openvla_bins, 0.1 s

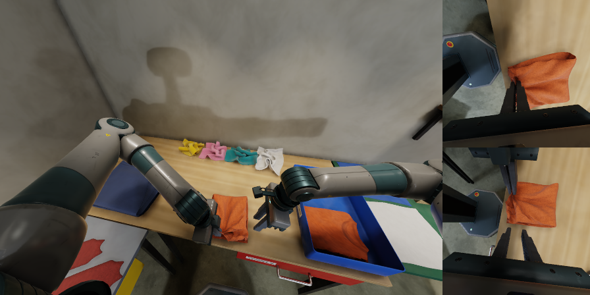R 134 276 544, -24 71 66, 16 -64 75, 30. L -14 334 583, 26 67 70, 16 -74 65, 4. Base. Camera 675, 0 -76 -65

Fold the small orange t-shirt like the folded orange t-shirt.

128 128 128 128 128 128 59 128 127 130 124 128 128 12 128 128 128
